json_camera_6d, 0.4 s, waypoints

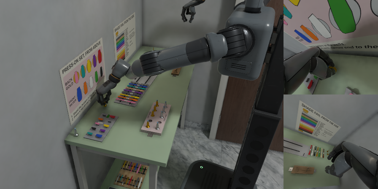R 296 -479 1553, 1 84 54, -75 -35 56, 22, tips 17 28 124, 25 66 125, 6 66 124, -13 40 66. L -204 40 1340, 1 84 54, 87 -27 42, 3, tips 17 -37 123, 25 -58 124, 6 -56 124, -13 -40 63. Base. Camera 790, 0 -84 -54
{"right": {"position": [0.296, -0.479, 1.553], "rotation": [-0.661, 0.410, -0.628, -0.750, -0.351, 0.561], "gripper": 0.022, "thumb": [0.017, 0.028, 0.124], "index": [0.025, 0.066, 0.125], "middle": [0.006, 0.066, 0.124], "ring": [-0.013, 0.040, 0.066]}, "left": {"position": [-0.204, 0.040, 1.340], "rotation": [-0.498, -0.461, 0.735, 0.867, -0.274, 0.415], "gripper": 0.003, "thumb": [0.017, -0.037, 0.123], "index": [0.025, -0.058, 0.124], "middle": [0.006, -0.056, 0.124], "ring": [-0.013, -0.040, 0.063]}, "base": [0.000, 0.000, 0.000]}

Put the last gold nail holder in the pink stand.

{"right": {"position": [0.296, -0.479, 1.553], "rotation": [-0.661, 0.410, -0.628, -0.750, -0.351, 0.560], "gripper": 0.023, "thumb": [0.017, 0.027, 0.124], "index": [0.025, 0.066, 0.125], "middle": [0.006, 0.066, 0.124], "ring": [-0.013, 0.040, 0.066]}, "left": {"position": [-0.203, -0.001, 1.312], "rotation": [-0.384, -0.495, 0.780, 0.923, -0.207, 0.324], "gripper": 0.000, "thumb": [0.018, -0.044, 0.121], "index": [0.025, -0.053, 0.123], "middle": [0.006, -0.053, 0.123], "ring": [-0.013, -0.040, 0.059]}, "base": [0.000, 0.000, 0.001]}
